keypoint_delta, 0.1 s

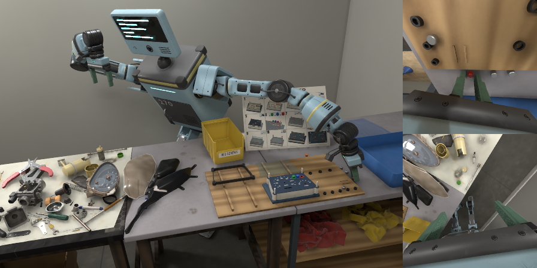R -505 417 1419, 0 100 0, -81 0 59, 110. L 582 773 1038, 31 95 -4, 11 0 99, 21. Base. Camera 792, -3 46 89, 100 7 0

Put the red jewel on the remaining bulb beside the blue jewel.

L500500500498500479502500521
